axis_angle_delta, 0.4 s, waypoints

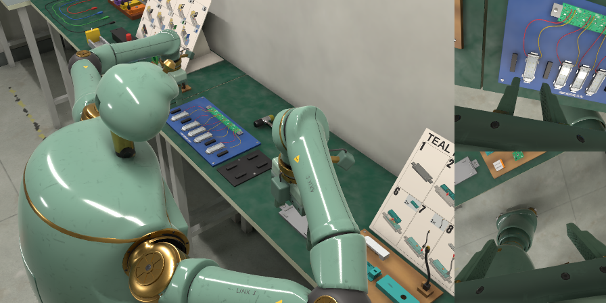R 346 -223 329, 0 0 -100, 0 -100 0, 110. L 387 637 85, 0 -2 -100, 19 -98 2, 32. Base. Camera -13 -796 1041, 29 72 -63, 91 -40 -4

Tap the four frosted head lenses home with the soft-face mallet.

right position: 0.0 0.0 0.0
left position: 0.0 0.0 0.0
base: 0.8 -1.0 0.8
